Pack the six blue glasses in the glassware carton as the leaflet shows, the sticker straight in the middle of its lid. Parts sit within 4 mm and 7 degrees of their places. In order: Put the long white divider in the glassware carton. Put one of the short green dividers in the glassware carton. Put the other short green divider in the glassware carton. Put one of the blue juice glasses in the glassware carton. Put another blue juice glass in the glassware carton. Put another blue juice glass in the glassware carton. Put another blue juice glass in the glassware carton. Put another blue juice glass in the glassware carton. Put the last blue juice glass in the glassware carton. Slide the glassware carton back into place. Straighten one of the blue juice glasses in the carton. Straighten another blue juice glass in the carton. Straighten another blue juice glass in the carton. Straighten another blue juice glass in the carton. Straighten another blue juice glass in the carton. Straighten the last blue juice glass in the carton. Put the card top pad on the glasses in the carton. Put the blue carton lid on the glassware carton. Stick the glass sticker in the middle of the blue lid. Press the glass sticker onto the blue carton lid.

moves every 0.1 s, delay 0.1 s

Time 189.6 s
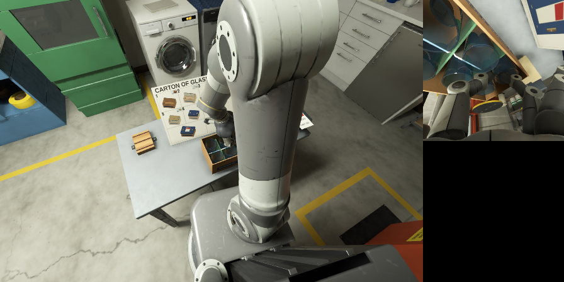C558 R529668356540592505538479590012t500489675i530626656m500525678r470621660e517526295

R500484501
R502479500500502501500i500502498r500504496
R505477501502504503500
R511479502504510509500i500501499m500501501
R516482502505517514500r500504496
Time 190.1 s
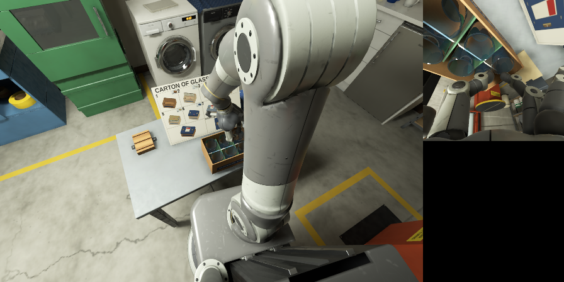C558 R530659357535594500541485590012t500489675i530627654m500525678r470621661e522524289

R519484503505521516500m500501500
R519485504504521516500m500501500r500504496
R518486503502520515500r500504496
R516488502501518513500r500504496
R509493501501511508500r500504496
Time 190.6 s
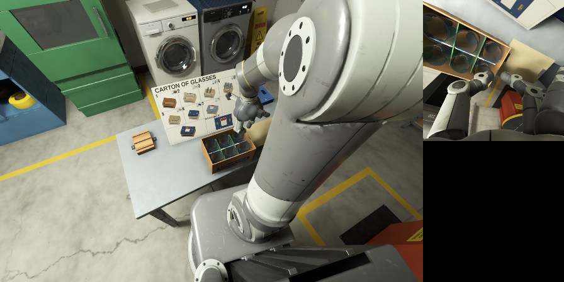C558 R538650358507600500573495568013t500489675i530627654m500526678r470620661e531521280

Rr500504496
R500500500r500504496
Rr500504496
Rr500504496
Rr500504497
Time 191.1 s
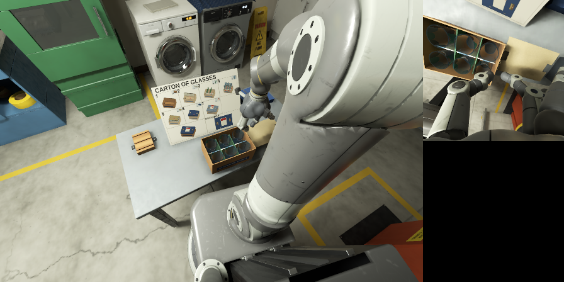C558 R541648359500600500580500560014t500489675i530627654m500526678r470618663e532521278

Rt500491500m500509501
Rt500486503m500512502
Rt500482505m500512502r500504497
Rt500482504m500512502r500504496
Rt500482503m500512501
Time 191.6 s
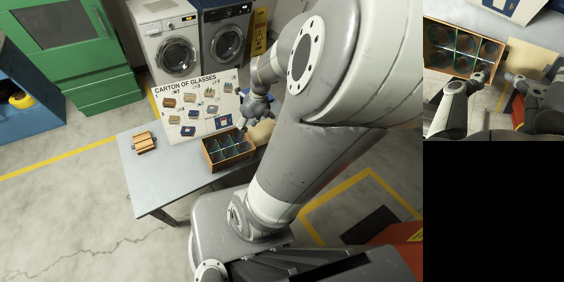C558 R541648359500600500580500560035t500478677i530627654m500536680r470621661e532521279

Rt500482502m500512501r500505496
Rt500482501m500512500
Rt500482501m500512500
Rt500481500m500512500
Rt500481499m500512499
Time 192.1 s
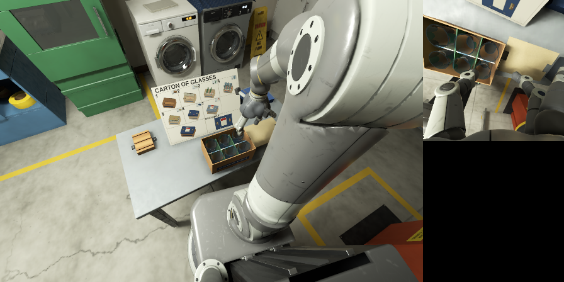C558 R541648359500600500580500560077t500453681i530627654m500554681r470626656e532521279

Rt500484499m500512499
Rt500487499m500512498
Rt500490499m500512498
R501494504498501499500t500489499i500499501m500513498
R504484511497502499500t500490499m500511498
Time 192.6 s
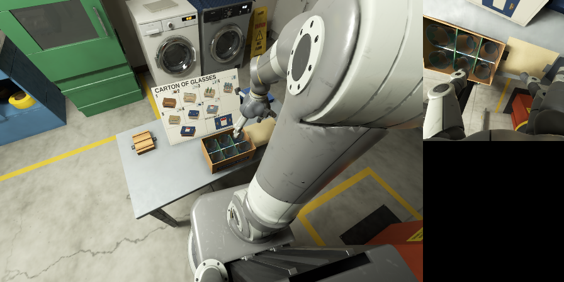C558 R541648359500600500580500560117t500431680i530627654m500572680r470626656e532521279

R510483524495504498500t500491499m500509498
R519489539493506497500t500492499m500508499
R531497542491506496500t500492498m500506499
R546501532491506495500t500492498m500506499
R550512517492507495500t500492498m500506499
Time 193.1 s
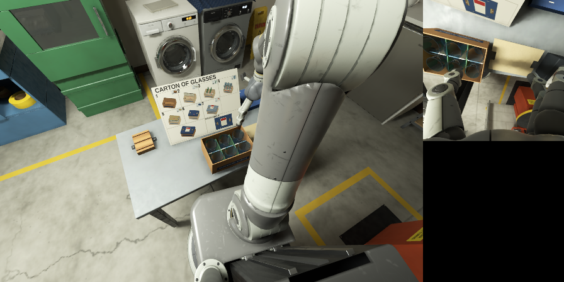C558 R549642373504599489584502554145t500419679i530627655m500587677r470626656e528525296

R541532507492507495500t500492498m500506499
R527547503493506494500t500491497m500506498
R513551501494505494500t500491497m500507498
R505544499495505495500t500491496m500507497
R501534499496503496500t500493497
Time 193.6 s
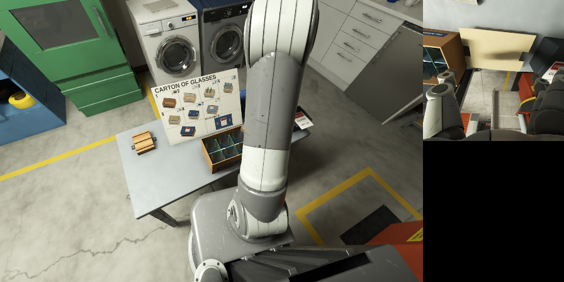C558 R568659378511596473591502542152t500407675i530627655m500596675r470626656e527538322

R500521500498502498500
hold
hold
hold
R499500500
